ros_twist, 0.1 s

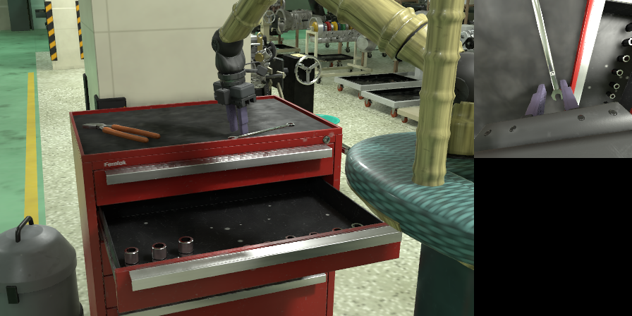R 614 211 228, 5 -14 -99, -94 -35 0, 29. Camera -692 673 605, 90 -31 -31, -33 -94 -1

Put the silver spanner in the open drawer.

twist: {linear: {x: 0.004, y: 0.002, z: -0.045}, angular: {x: 0.00, y: 0.00, z: 0.00}}
gripper: {position: 0.029}
